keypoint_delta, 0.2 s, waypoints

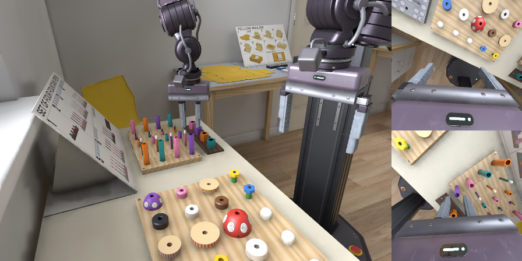R -24 294 697, 0 100 0, -99 0 14, 30. L 207 206 417, 0 100 0, -69 0 73, 110. Camera 1133, -1 42 91, 100 3 0

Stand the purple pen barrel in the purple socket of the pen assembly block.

R500525500500501501500501501 L500500500500500499500500500
